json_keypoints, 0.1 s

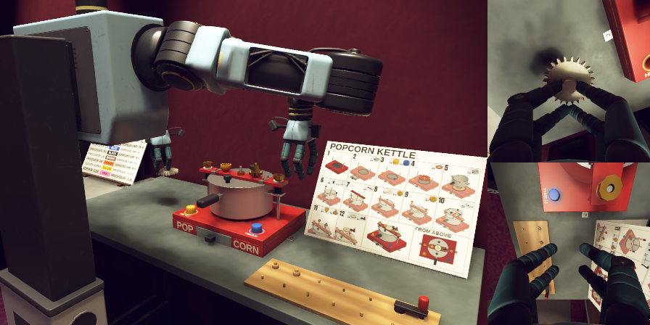R 403 -294 1051, -1 -1 -100, 100 -1 -1, 30, tips 19 -23 131, 19 22 131, -19 23 131, -19 -23 131. L 429 256 977, 1 0 -100, -48 -88 0, 16, tips 18 16 130, 19 -16 130, -19 -6 126, -19 6 126. Base. Camera -400 -687 1301, 79 56 -25, 57 -82 -1
{"right": {"points": [403.7, -293.2, 1170.7, 378.2, -293.6, 1050.9, 427.8, -294.1, 1050.6], "thumb": [18.7, -23.4, 130.6], "index": [18.6, 22.5, 130.8], "middle": [-18.6, 22.8, 131.2], "ring": [-18.6, -22.8, 131.0]}, "left": {"points": [428.9, 256.3, 1097.4, 420.9, 240.3, 977.4, 438.0, 271.7, 977.4], "thumb": [18.3, 16.2, 129.8], "index": [18.6, -15.7, 129.8], "middle": [-18.6, -5.7, 126.4], "ring": [-18.6, 5.9, 126.3]}, "base": [0.0, 0.0, 0.000]}

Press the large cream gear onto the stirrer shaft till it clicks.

{"right": {"points": [403.6, -293.3, 1170.7, 378.1, -293.7, 1050.8, 427.9, -294.2, 1050.6], "thumb": [18.7, -23.5, 130.6], "index": [18.6, 22.9, 131.6], "middle": [-18.6, 22.7, 131.2], "ring": [-18.6, -22.4, 130.4]}, "left": {"points": [433.0, 191.7, 1138.9, 428.7, 182.3, 1018.9, 438.3, 200.7, 1018.9], "thumb": [18.3, 2.8, 124.8], "index": [18.6, 4.1, 120.8], "middle": [-18.6, 3.3, 122.0], "ring": [-18.6, -3.1, 122.0]}}
